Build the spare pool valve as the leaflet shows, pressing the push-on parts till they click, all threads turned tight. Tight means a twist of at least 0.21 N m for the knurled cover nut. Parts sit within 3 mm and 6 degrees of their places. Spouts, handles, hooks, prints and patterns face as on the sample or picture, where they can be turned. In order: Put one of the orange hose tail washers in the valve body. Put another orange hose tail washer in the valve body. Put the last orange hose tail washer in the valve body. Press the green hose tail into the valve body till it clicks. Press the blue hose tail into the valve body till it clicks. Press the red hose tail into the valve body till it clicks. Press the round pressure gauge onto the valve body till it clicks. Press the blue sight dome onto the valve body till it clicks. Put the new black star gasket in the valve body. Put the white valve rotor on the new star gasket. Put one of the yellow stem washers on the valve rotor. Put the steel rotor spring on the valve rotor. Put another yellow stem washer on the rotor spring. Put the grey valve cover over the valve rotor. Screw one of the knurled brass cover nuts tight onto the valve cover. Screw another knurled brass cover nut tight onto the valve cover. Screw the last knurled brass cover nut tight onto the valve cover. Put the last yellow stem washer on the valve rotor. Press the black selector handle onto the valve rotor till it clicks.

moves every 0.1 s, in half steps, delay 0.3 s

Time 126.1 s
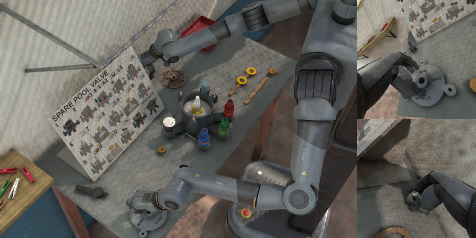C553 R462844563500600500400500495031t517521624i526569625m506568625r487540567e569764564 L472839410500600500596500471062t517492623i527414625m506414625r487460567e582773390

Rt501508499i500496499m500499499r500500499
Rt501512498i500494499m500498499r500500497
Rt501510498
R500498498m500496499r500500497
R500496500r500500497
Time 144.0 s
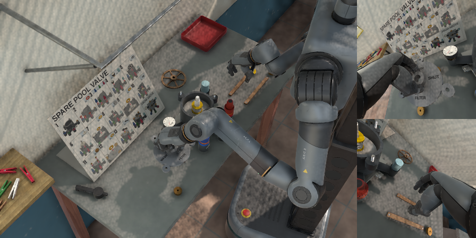C553 R563822547514599504432507573049t516514624i527579625m506580625r487540566e648786577 L494814460500600500596500471033t516479623i526430625m506431624r486457556e589783401

R574534557508526495500e564464508 L538464587
R576536559508526495500e560462506 L538468587
R574538559508528495500e554462504 L538470589
R570538555508526497500e546464503 L538474589
R559534544506520496500 L540480591
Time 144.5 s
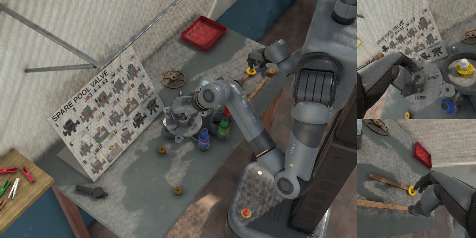C553 R585832564520598506453504588049t516514624i527579625m506580625r487540566e667776580 L505804484500600500596500471032t516479623i526430625m506431624r486457556e581789412

R542528533506514496500 L538492589
R523516518504508498500 L529512568
R506506504 L519526543
L509520519
L504506504
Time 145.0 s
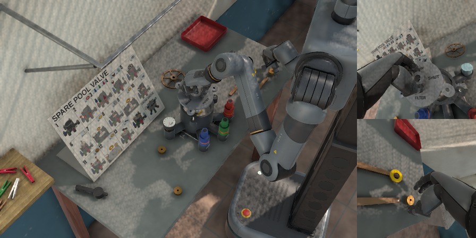C553 R598840574524597508469500595049t516514624i527579625m506580625r487540566e675770580 L514800506500600500596500471032t516479623i526430625m506431624r486457556e575793426

hold
L500500500
hold
L498502494502496498500
L497506490502492498500
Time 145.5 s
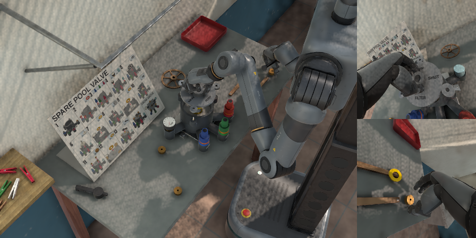C553 R598840574524597508469500595049t516514624i527579625m506580625r487540566e675770580 L516804510500600500596500471032t516479623i526430625m506431624r486457556e575793429

L499512492502494498500
L500516498
L500516500
L500514500
L500512500
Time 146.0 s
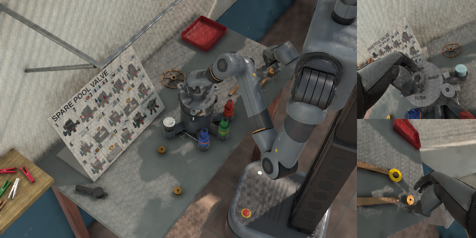C553 R598840574524597508469500595049t516514624i527579625m506580625r487540566e675770580 L516806508501600502597499475032t516479623i526430625m506431624r486457556e577793428

L500510500t504479495
hold
hold
hold
hold
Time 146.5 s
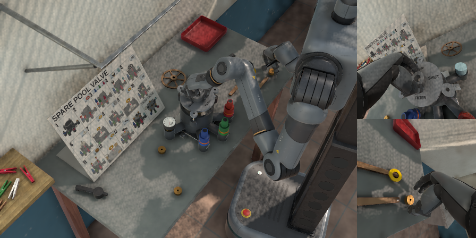C553 R598840574524597508469500595049t516514624i527579625m506580625r487540566e675770580 L515810508501600502597499474032t517480623i526430625m506432624r486457556e578793427

L500500500500502500500
L500504500
L500506500
L500510500
L500512500
L500514500
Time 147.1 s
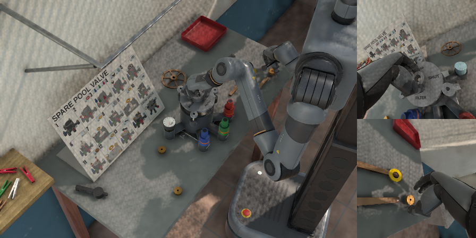C553 R598840574524597508469500595049t516514624i527579625m506580625r487540566e675770580 L515810508501600502596499474032t517480623i526430625m506432624r486457556e578793427

L500514498
hold
hold
hold
L500500500498500500500
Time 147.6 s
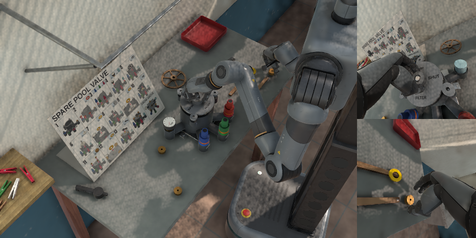C553 R598840574524597508469500595049t516514624i527579625m506580625r487540566e675770580 L515814508501600502596499474032t517480623i526430625m506432624r486457556e579793425

hold
L500504500
L500506500
L500510500
L500512500
L500514500
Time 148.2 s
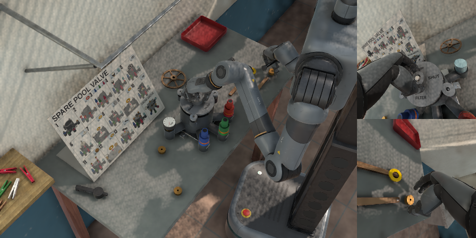C553 R598840574524597508469500595049t516514624i527579625m506580625r487540566e675770580 L515814508501600501596499473032t517480623i526430625m506432624r486457556e579793426

L500514500
L500510498
hold
hold
hold
